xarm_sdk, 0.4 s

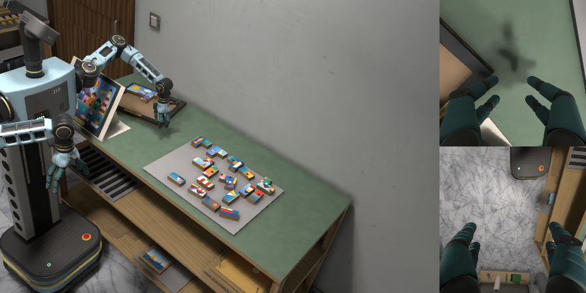R 461 -191 290, 0 0 -100, 0 100 0, 112, tips 19 -66 131, 19 66 131, -19 66 131, -19 -66 131. L 256 554 72, -1 0 -100, 85 -53 0, 45, tips 18 30 131, 19 -30 131, -19 -30 131, -19 30 131. Base. Camera 1383 -855 1301, -38 71 -59, 82 56 15
right.set_servo_cartesian([461.2, -191.3, 290.3, -179.9, -0.1, 180.0])
right.set_gripper_position(850)
right.move_thumb(18.6, -65.8, 131.2)
right.move_index(18.6, 65.7, 131.2)
right.move_middle(-18.6, 65.7, 131.2)
right.move_ring(-18.6, -65.7, 131.2)
left.set_servo_cartesian([256.4, 554.4, 71.9, -179.8, 0.2, 58.0])
left.set_gripper_position(340)
left.move_thumb(18.3, 30.4, 131.0)
left.move_index(18.6, -30.5, 130.9)
left.move_middle(-18.6, -30.2, 131.1)
left.move_ring(-18.6, 30.0, 131.1)
base.move(0.0, 0.0, 0.0)

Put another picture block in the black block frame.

right.set_servo_cartesian([461.4, -191.2, 290.2, -179.9, -0.1, 180.0])
left.set_servo_cartesian([378.2, 469.4, 71.5, -180.1, 0.0, 38.5])
left.set_gripper_position(342)
left.move_thumb(18.3, 30.0, 131.0)
left.move_index(18.6, -31.4, 131.5)
left.move_middle(-18.6, -30.0, 131.2)
left.move_ring(-18.6, 30.1, 131.1)
base.move(-0.1, 0.0, 0.0)
